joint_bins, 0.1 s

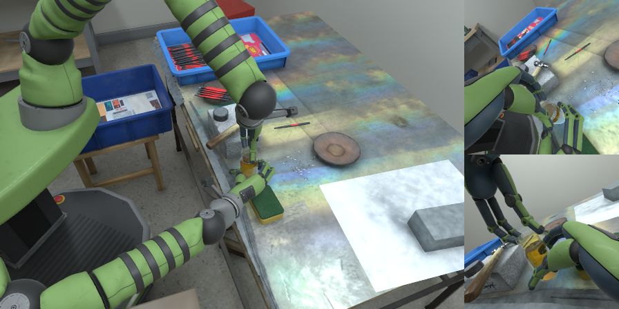R joints 20 107 67 75 -37 16 -15, 608 279 733, -41 80 -44, 81 54 23, 59, tips 15 3 145, 23 77 144, 6 77 144. L joints -15 46 -16 91 -34 72 149, 619 278 811, 5 -7 -100, 57 -82 9, 44, tips 15 -12 147, 23 -70 144, 6 -71 144. Torso joints 385. Camera 837 -318 1462, -28 63 -72, 91 42 0

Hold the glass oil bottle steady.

128 128 128 128 128 128 128 94 128 128 128 128 128 128 128 128 128 128 129 128 128 128 128 128 62 128 128 128 128 128 128 128 128 128 128
